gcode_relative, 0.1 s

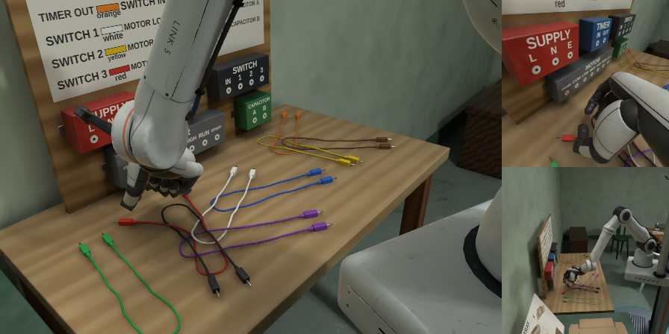R 626 318 60, 38 33 -87, 67 -74 1, 10, tips 24 44 154, 25 90 156, 9 62 105, -14 57 94, -30 55 85. Base. Camera -104 423 497, 79 -37 -48, -44 -90 -4

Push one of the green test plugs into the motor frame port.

G91 G1 X1.0 Y-8.7 Z-1.5 A0.0 B-0.2 C-3.9 S10.4
